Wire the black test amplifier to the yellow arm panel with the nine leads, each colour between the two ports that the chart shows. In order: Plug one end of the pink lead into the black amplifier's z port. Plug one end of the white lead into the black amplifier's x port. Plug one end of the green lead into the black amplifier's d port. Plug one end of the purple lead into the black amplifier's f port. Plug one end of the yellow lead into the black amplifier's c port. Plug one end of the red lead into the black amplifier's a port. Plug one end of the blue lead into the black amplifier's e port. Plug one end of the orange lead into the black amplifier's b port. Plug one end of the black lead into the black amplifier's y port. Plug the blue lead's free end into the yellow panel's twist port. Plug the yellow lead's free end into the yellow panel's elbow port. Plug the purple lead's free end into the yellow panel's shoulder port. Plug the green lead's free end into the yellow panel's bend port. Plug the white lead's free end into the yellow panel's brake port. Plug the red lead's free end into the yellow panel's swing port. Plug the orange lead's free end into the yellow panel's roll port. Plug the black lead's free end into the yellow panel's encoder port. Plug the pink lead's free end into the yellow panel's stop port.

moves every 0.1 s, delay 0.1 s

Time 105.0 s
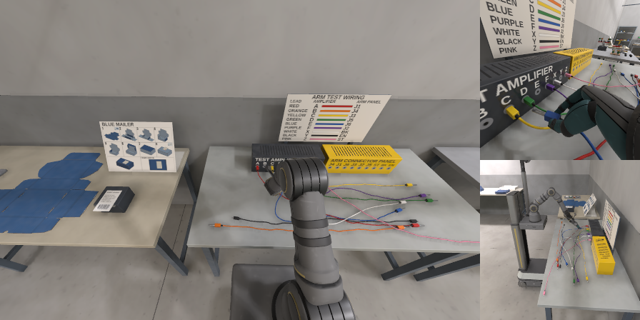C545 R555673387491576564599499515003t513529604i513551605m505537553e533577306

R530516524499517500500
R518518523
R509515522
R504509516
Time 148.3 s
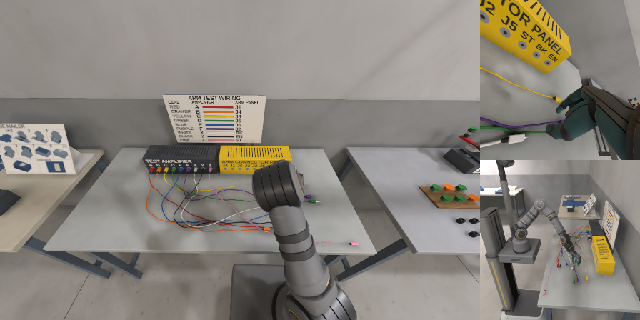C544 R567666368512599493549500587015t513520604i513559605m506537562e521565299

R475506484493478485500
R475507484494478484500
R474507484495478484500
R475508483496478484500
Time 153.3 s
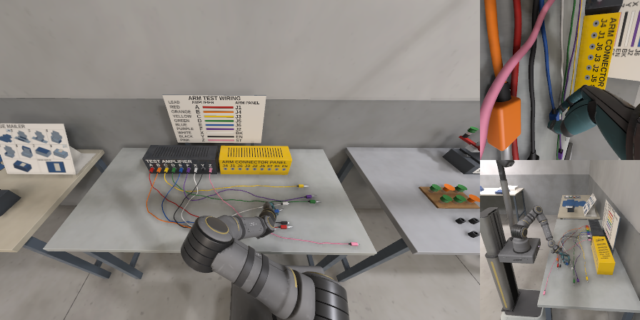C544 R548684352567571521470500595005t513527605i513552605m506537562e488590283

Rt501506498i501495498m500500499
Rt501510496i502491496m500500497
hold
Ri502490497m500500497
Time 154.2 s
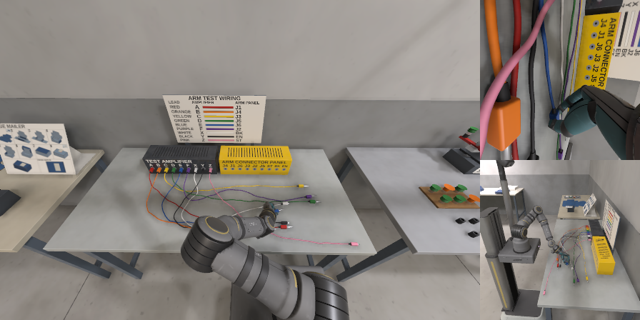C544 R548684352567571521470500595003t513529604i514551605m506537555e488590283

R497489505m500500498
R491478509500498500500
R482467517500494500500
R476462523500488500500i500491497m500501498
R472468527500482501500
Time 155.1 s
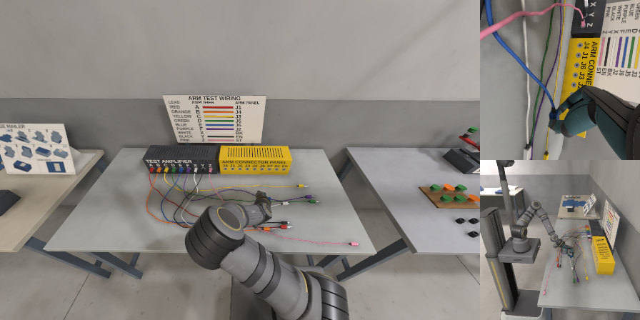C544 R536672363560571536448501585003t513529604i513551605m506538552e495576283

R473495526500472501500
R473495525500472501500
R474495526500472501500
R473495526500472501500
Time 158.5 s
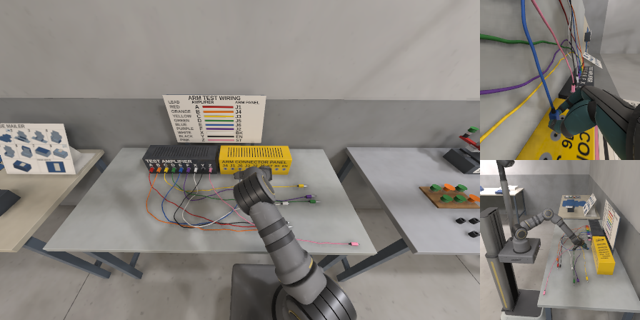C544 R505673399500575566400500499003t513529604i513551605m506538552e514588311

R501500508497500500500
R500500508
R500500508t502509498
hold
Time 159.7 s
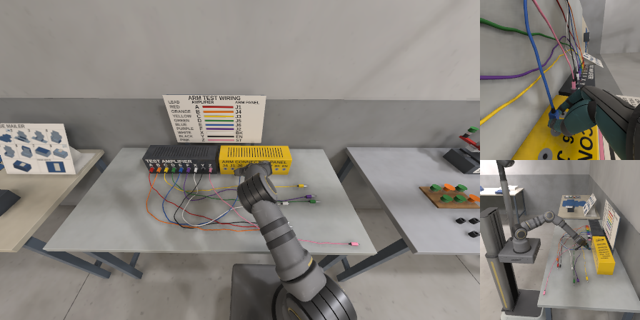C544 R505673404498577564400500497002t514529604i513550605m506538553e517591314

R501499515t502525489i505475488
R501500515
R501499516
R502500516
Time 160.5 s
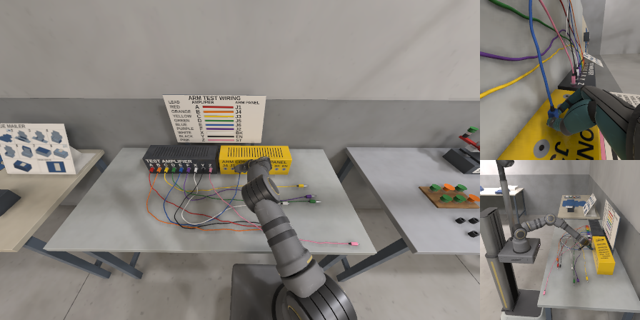C544 R504673410498577564400500496002t517530604i514550605m506538553e519596317

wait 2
R502499502t497519492i503481491
R502496497t499506498i501493498
R502488489500501500500t500499500i499500500e491483491
R505479481500503500500t500498500i499500500e487472485
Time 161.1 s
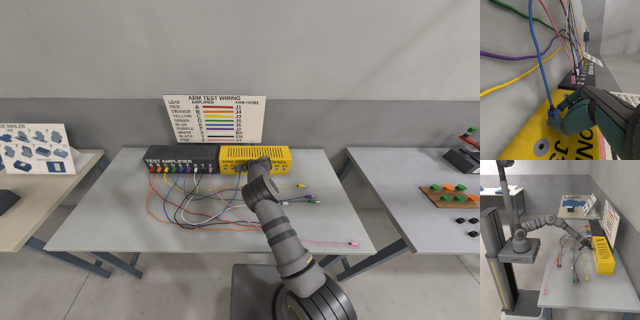C544 R505673410498577564400500497003t517529604i515551606m506538552e519595317

R515476477501509500500t500498500i499501499
R527480478501516500500t500498500i499501499
R537489483501521500500t499493500i499506500m500499503
R543495488501525500500t497493500m500499505
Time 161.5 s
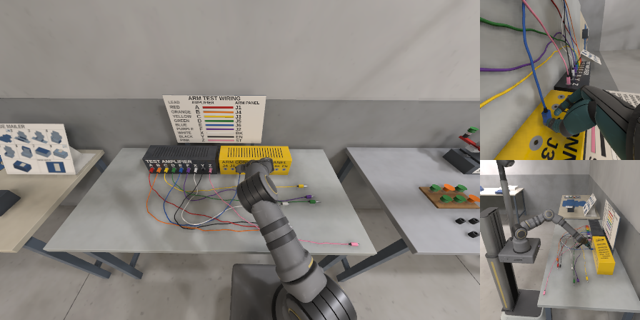C544 R509667403504576565400500506006t517527604i513553605m506538552e515585311

R545499490501526499500m499500506
R546501492501527499500t497498500m499500505
R546501492501527499500m500500505e496491492
R546501493501528499500m500499503e495494493
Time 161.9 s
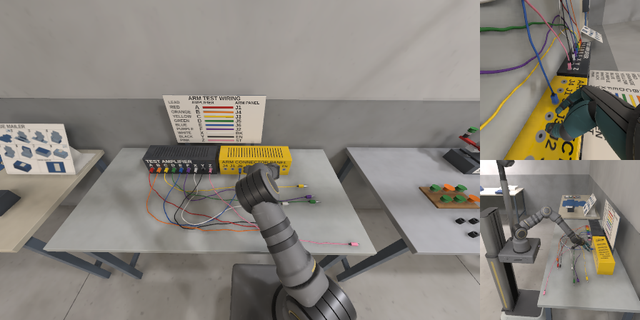C544 R523666400521575563405500531014t514521604i513557605m505537559e515580308

R546501493501528499500i499501500m500500503e494497494
R547502493501528499500e494499495
R546502493501527499500e494501497
R547503493501527499500e493504498
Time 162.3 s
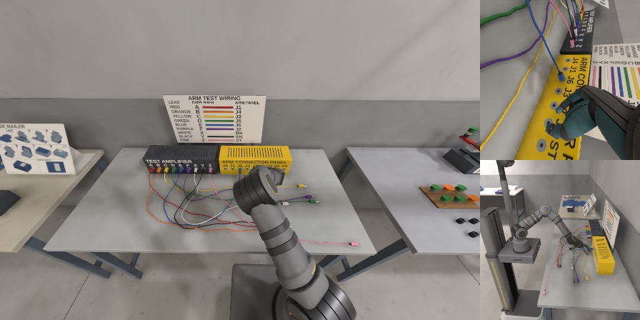C544 R536667398538575555418500557014t513521604i513558605m505537562e513580307

R547504493501527499500
R546505494501528499500
R547506494501528499500
R546507494501528498500
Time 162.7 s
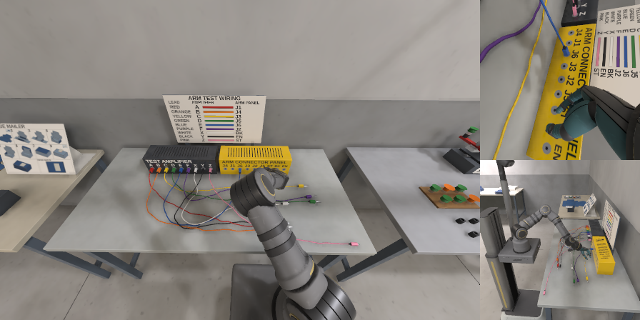C544 R551668396552574543437500577014t513521604i512559605m505537562e512582307

R547508494501528498500
R547509495501527498500
R547510495500527498500
R547511495500527498500
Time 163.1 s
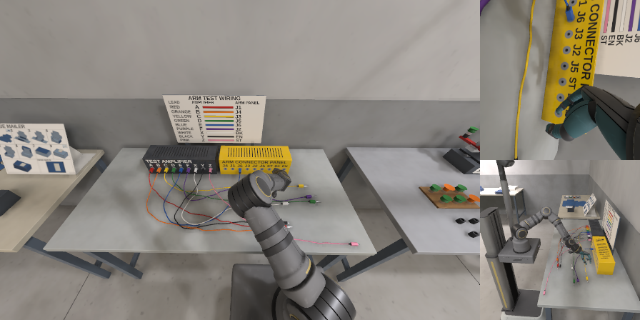C544 R565671394563573527461500592014t513521604i512559605m505537562e511587309

R545512495500527499500
R542512495500525499500
R536510495501521499500
R528508496500516499500
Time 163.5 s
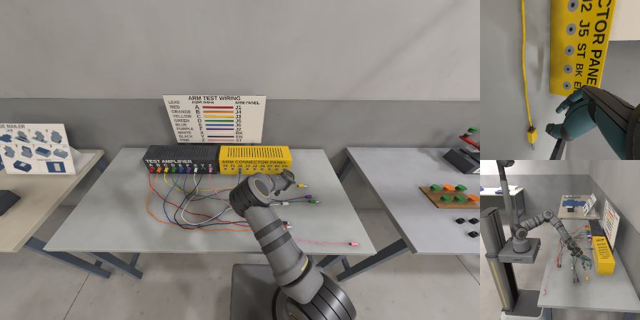C544 R577674392569572511484501599014t513521604i512559605m505537562e511592311

R518505497500510499500
hold
hold
hold
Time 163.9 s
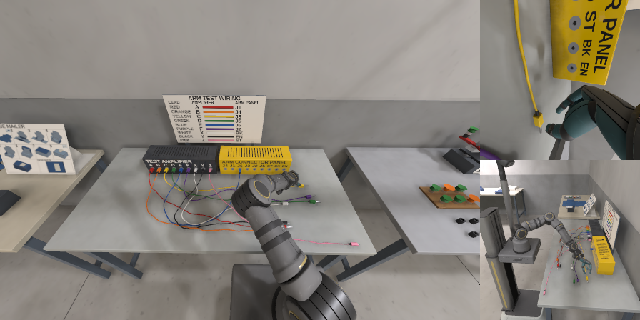C544 R584676391570571501498501600014t513521604i512559605m505537562e513596313

hold
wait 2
R505509501501500500500
R509518502
R512525502501501500500
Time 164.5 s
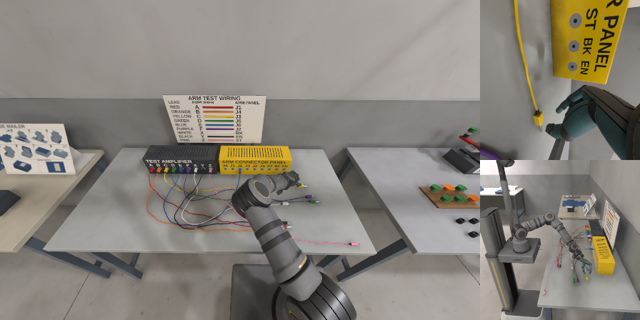C544 R584676391570571501498501600014t513521604i512559605m505537562e513597314

R512525502
R509518501
hold
hold
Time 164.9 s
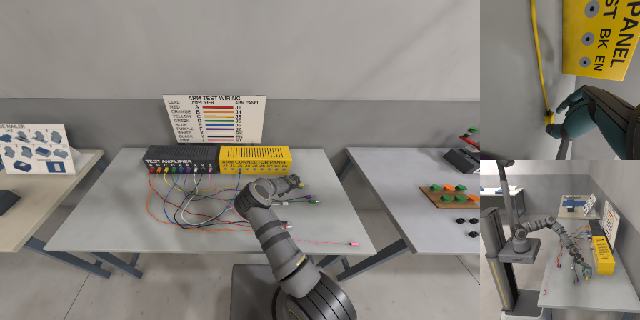C544 R587683391571571501499500600014t513521604i512559605m505537562e514604316

R501502500
hold
Rt500502500i500497500
Rt499504500i500495500
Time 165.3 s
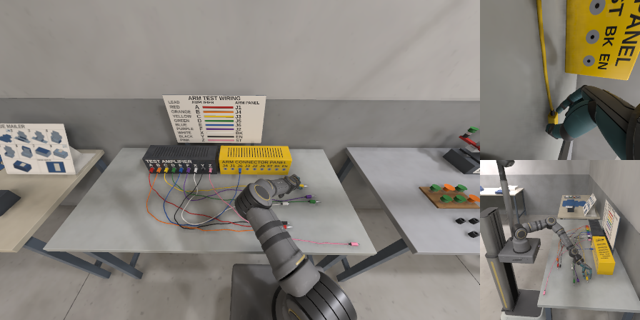C544 R588684391571571501499500600014t513521604i512559605m505537562e514605316

Ri500495500
Rt500504500i501494500
Rt500504500i500494500
Ri500494500
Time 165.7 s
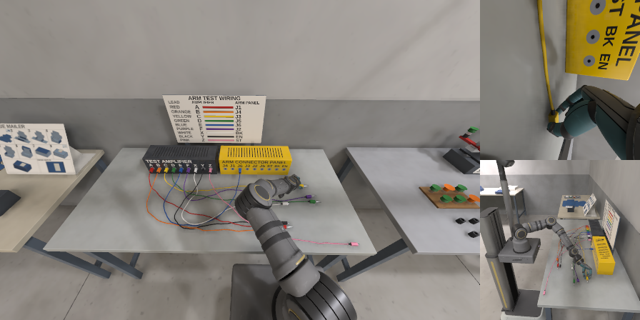C544 R588684391571571501499500600007t512525604i513552606m505537562e514605316

Rt500504500i500494500
Rt501502499i501496498
Rt501507498i501493497m500500498
Rt501510497i502490496m500500497
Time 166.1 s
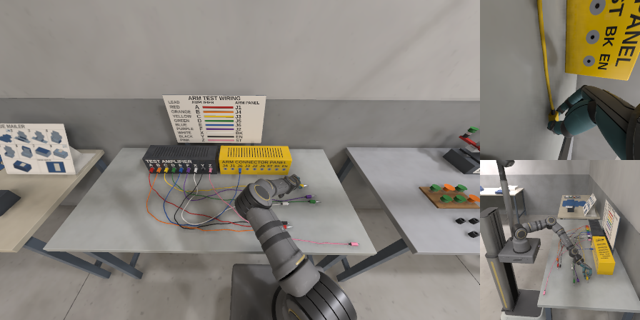C544 R588684391571571501499500600005t513526605i513549606m505537562e514605316

Ri502491497
Rt501511497m500500497
Ri501491497
Rt501510497m500500497
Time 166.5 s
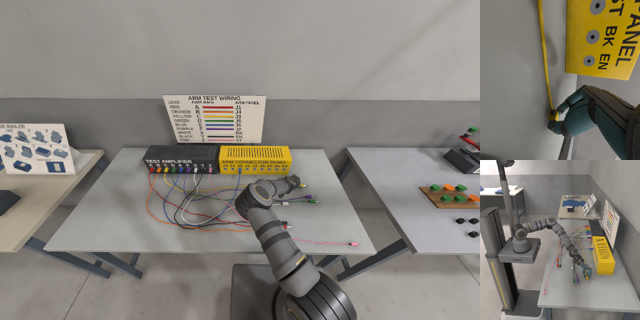C544 R588684391571571501499500600004t513527604i514549605m505537559e514605316

hold
hold
R495489500m500500498
R488478500500498500500
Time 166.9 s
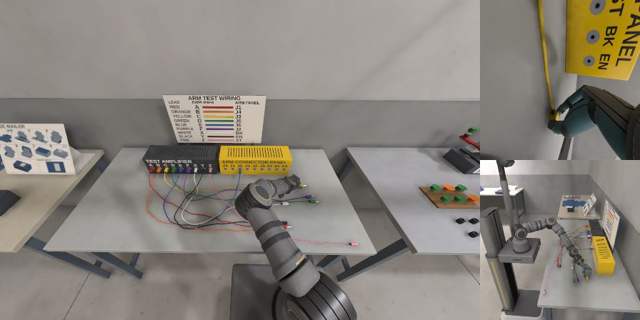C544 R588684391570571501499500600003t513527604i513549605m505537557e514605316

R476466500500494500500
R466461500500489500500m500500498
R460467499500483500500
R457477499500479500500
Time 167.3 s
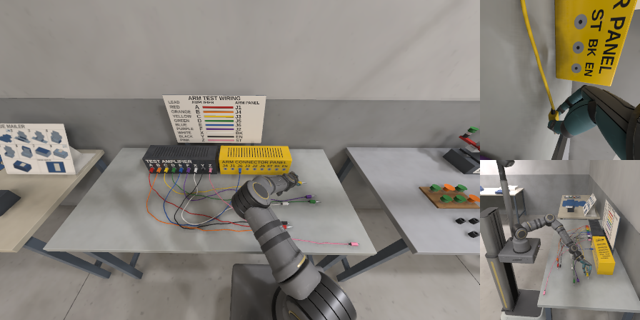C544 R581675391570571506493499600004t513527604i513549605m505537554e510595312

R458487499500475500500
R458493499499473500500e492482487
R459495499499472501500
R460497498499472501500
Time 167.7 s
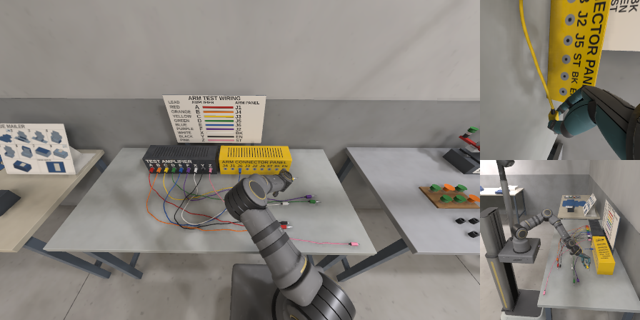C544 R568671392567571523468500595003t513527604i513549605m505537554e508588307

R460497498500472501500
R460497499500472501500
R460497499500472501500
R460497499499472501500
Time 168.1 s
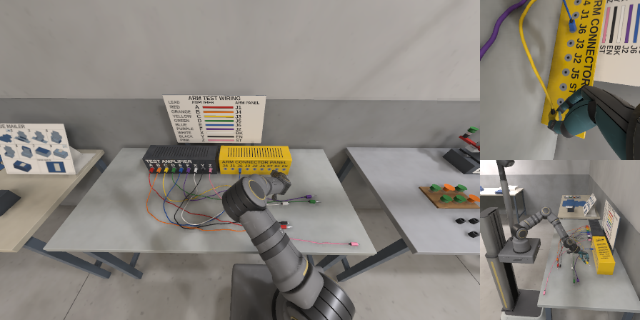C544 R556670392558571540443500582003t513527604i513549605m505537554e507585305

R461497499499473501500
R461497499499473501500e503495499
R461497500499472501500
R461497500499472501500
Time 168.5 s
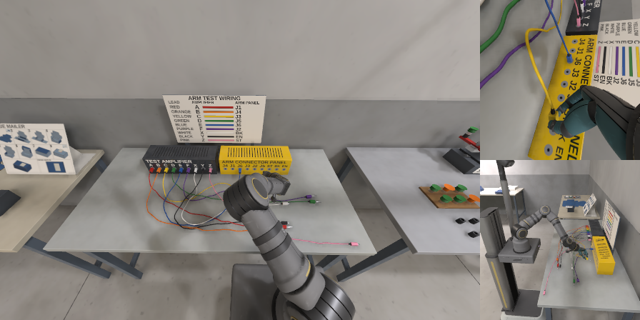C544 R543669392544572554422500563003t513527604i513549605m505537554e508582305

R461497500499472501500
R462497500500472500500
R462496500500472500500
R462497501500472500500
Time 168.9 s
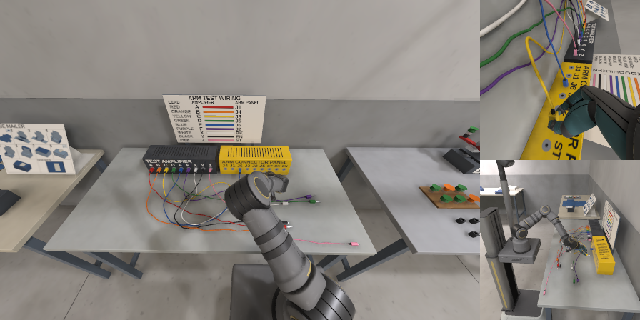C544 R531668393527572564408500538003t513527604i513549605m505537554e510582305

R462498502499472501500e502508506
R464500503499474501500
R471508507499479501500
R479516511499485500500
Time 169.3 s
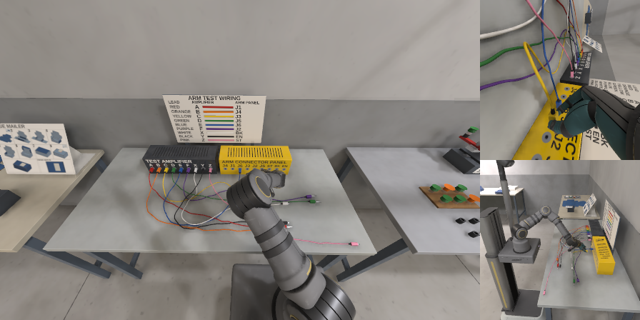C544 R519667393508572569401500511003t513527604i513549605m505537554e510585307

R488518516500491500500
R495515518500495500500
R499509514
hold
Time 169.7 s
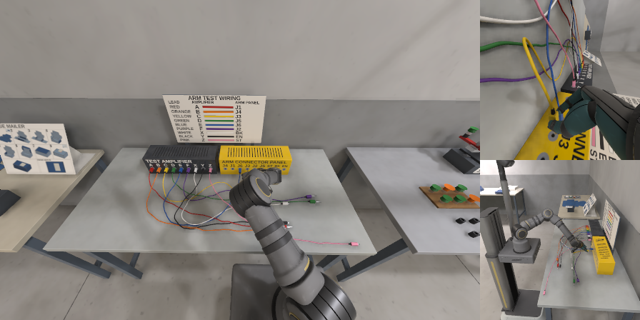C544 R515672398501573569400500501003t513527604i513549605m505537554e512591311

R501501504
hold
hold
hold
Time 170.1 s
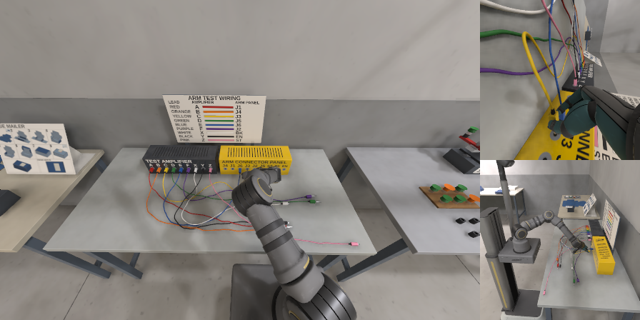C544 R515673399500573569400500500003t513527604i513549605m505537554e513591312

hold
R500500502499501500500
R500500505498501500500
R500500507
R500500507
R500499507
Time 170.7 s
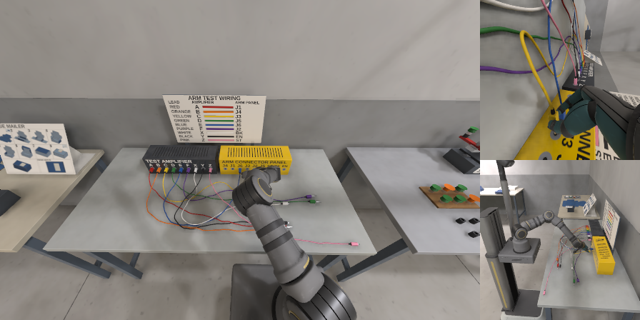C544 R515673401501574567400500501003t513527604i513549605m505537554e513592313

R500499506
R501499505
hold
R501500501
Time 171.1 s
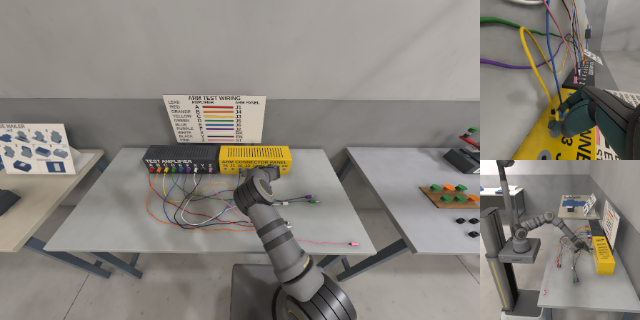C544 R514673402501574567400500501003t513527604i513549605m505537554e514593313

hold
hold
R501500504501500500500t501516494i503484493
R501500509t503524489i505476488
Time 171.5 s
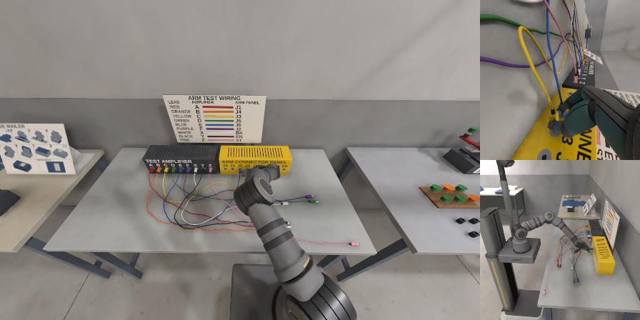C544 R514673403501574567400500501003t513528604i513549605m505537554e514593313

R501500513502500500500t503525489i505475488
R501500514m500501499
R501500515
R501500515i505475487
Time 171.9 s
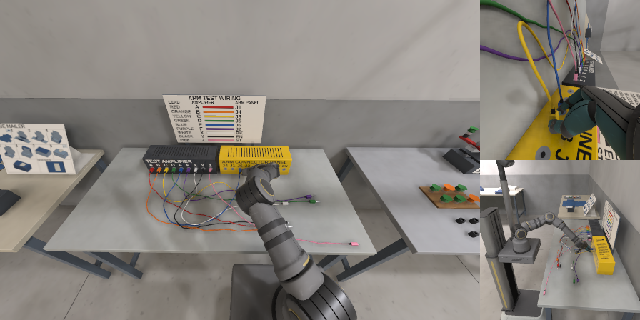C544 R514673406501573568400500501003t514528604i513548605m505538553e515595315

R501500516
R501500517
hold
hold
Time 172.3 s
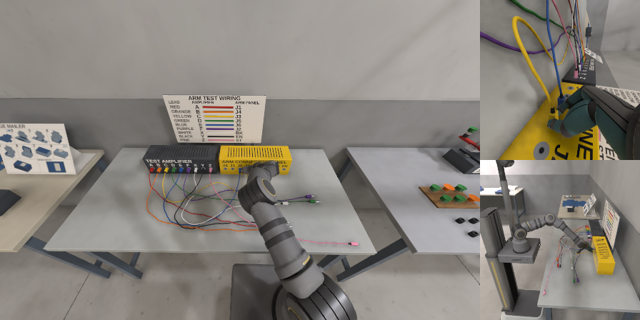C544 R514673409501573568400500501003t515528604i514548605m505538553e517597317

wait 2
Rt499525489
hold
Rt499519493i503481492
R501500503t500507498i501493498
R501497498t500499500i500501500
R502488490t500499500i500501500
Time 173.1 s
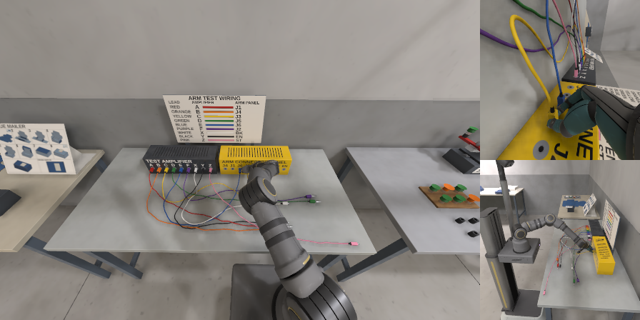C544 R514673410501573569400500501004t516527604i514549606m505538553e517597317

R504480481500502501500t500498500i500501500e488476487
R515477474500508501500t500498500i500501500e486469482
R527481471500515500500t499495500i499506499m500500501e485469480
R538488473500521500500t498495500i499507499m500501503
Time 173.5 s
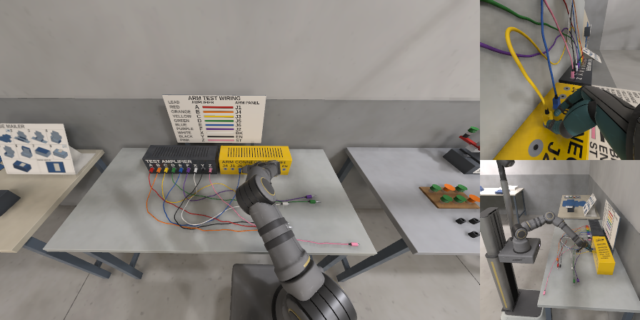C544 R516668404503573569400500505007t516525604i514551606m505538553e514590312

R544494476500525500500i499506500m500499504
R547498479500527500500t498498500m500498506
R548500480500527500500m500499504
R548501480500527499500m500501503
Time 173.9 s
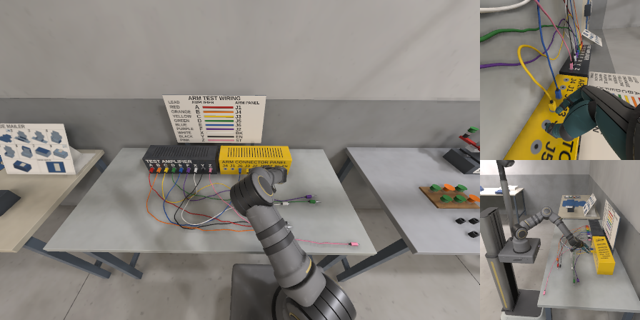C544 R529666397520572566404500529014t514521604i513558605m505537558e512583308

R548501480500527499500m500500502e494492491
R549502480500528499500m500500502
R548503481500528500500
R549504481500528500500m500500502
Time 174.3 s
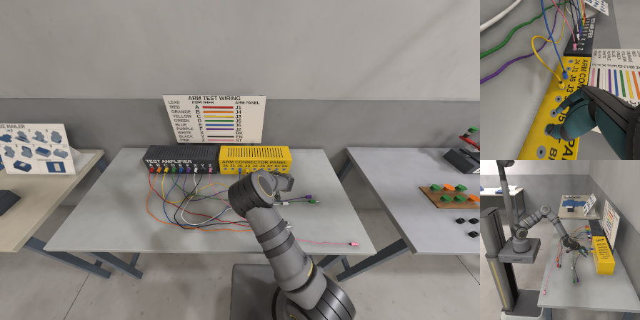C544 R544667391537572558416500554015t513520604i513558605m505537561e510581305

R549504481500528499500
R549505481500527499500
R548507481500527499500
R548508481501527499500e495511503
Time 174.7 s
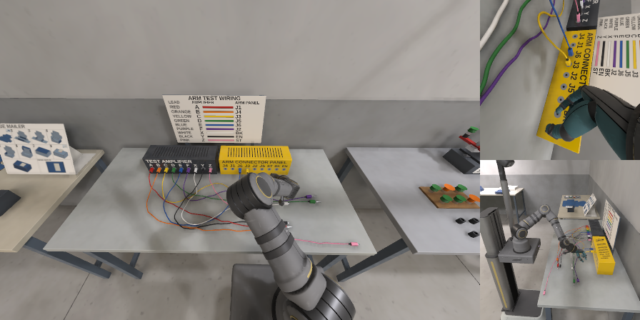C544 R559668385552572546434500575015t513520604i513558605m505537562e510581305

R549509482501528499500e495514505
R549510482501528499500e495517506
R549511482500528499500e498517508
R547512483500526499500e501518509
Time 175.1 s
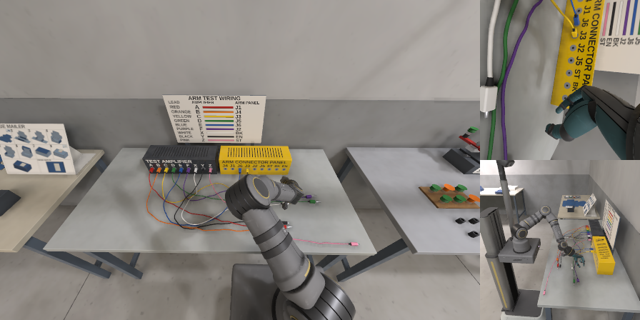C544 R573671379564571530458500591015t513520604i513558605m505537562e509585307

R544512484500525500500e503518510
R537511486500521500500
R529508489500516500500
R519505493500510499500
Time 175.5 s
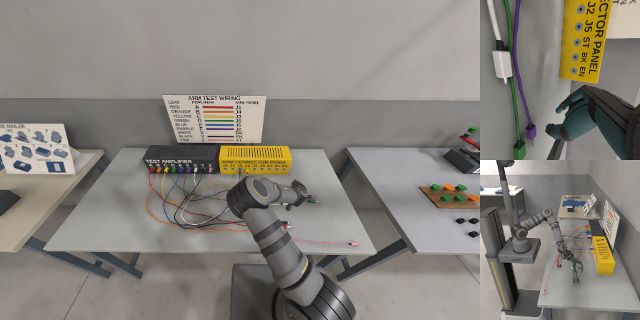C544 R586674374569571513481500598015t513520604i513558605m505537562e510590310

hold
hold
R501500500500501500500
hold
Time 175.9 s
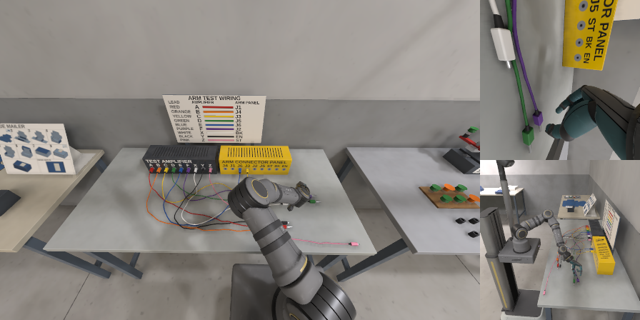C544 R590675373570571508488500599015t513520604i513558605m505537562e510591310

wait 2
R505510502
R510519503
R513527504
R512527504
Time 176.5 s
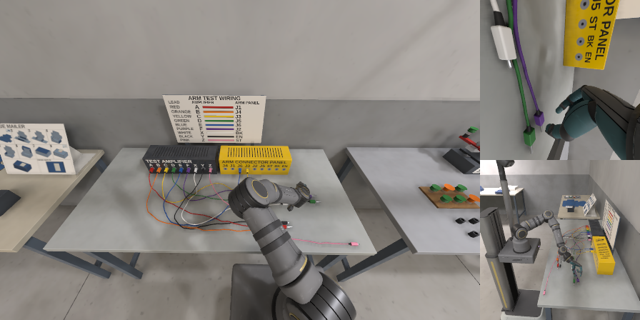C544 R591677373570571508488500599015t513520604i513558605m505537562e511593311

R509520502
hold
hold
hold
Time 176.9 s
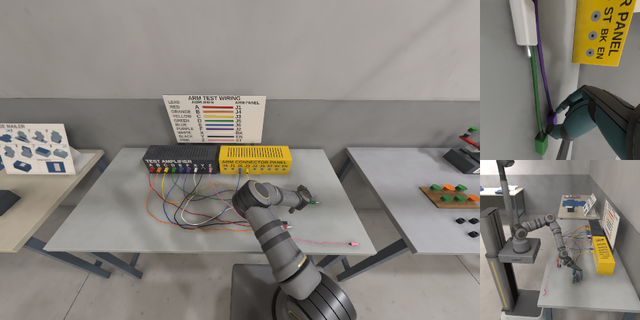C544 R593684374570571508488500599015t513520604i513558605m505537562e513600314

hold
Rt500502500i500497500
Rt500504500i500494500
Rt500504500
Rt499504500i500494500
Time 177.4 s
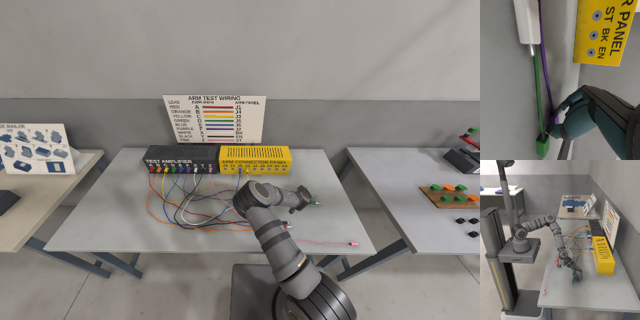C544 R594684374570571508488500599012t513522604i513556606m505537562e513600314

Rt500504500i501494500
Ri501494500
Rt500504500i501495500
R501500500500501500500t500503499i500495498
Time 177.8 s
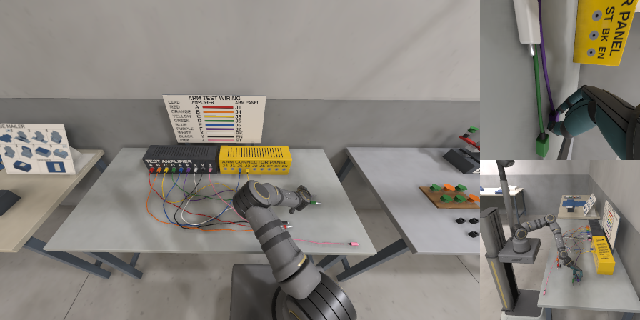C544 R594684374570571508488500599005t513525605i513550606m505537562e513600314

Rt501507498i501492497m500500498
Rt501510497i502490496m500500497
hold
Rt501511497i502489496m500500497
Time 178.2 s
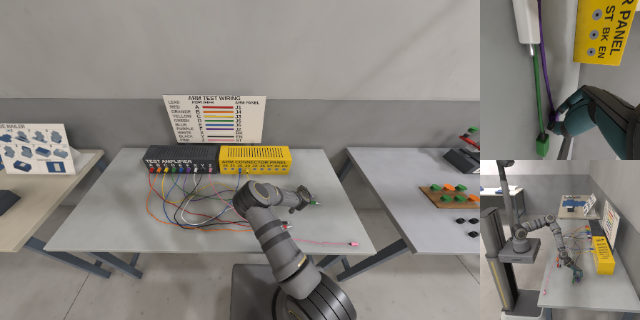C544 R594684374570571508489500599004t513526604i514548606m506537560e513600314

hold
R500500500m500500497
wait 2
Rm500500498
R499498500
R495489502500499500500
